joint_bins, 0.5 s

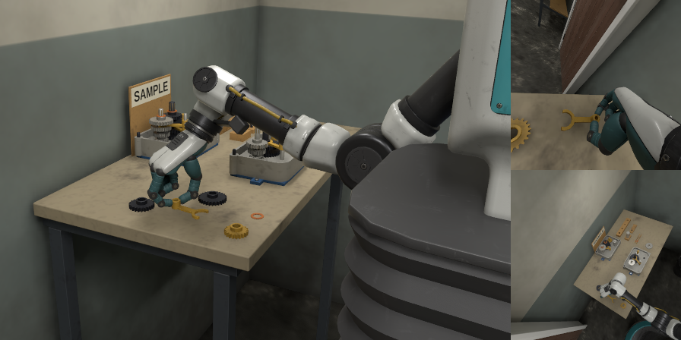R joints 32 -2 79 29 -89 -54, 558 -128 825, -1 0 -100, 52 86 -1, 4, tips 18 33 106, 18 59 108, 6 44 63, -10 42 56, -22 42 51. Torso joints 359. Base. Camera -8 624 1261, 44 -82 -36, -88 -48 4

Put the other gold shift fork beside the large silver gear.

109 132 171 102 134 179 0 128 128 128 128 128 128 128 128 128 128 128 128 128 128 128 128 128 128 128
